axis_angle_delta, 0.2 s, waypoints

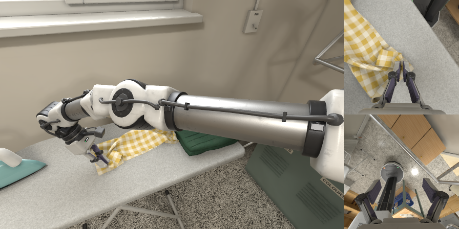R 564 -247 1330, 0 0 -100, 0 -100 0, 96. L 155 789 911, 8 -49 -87, -99 -17 0, 6. Camera -124 451 1461, 72 24 -64, 35 -94 4

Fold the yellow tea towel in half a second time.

right position: 0.0 0.0 0.0
left position: -0.1 0.0 0.0; rotation: 0.42 -0.77 -0.48 0.1; gripper: 3.8
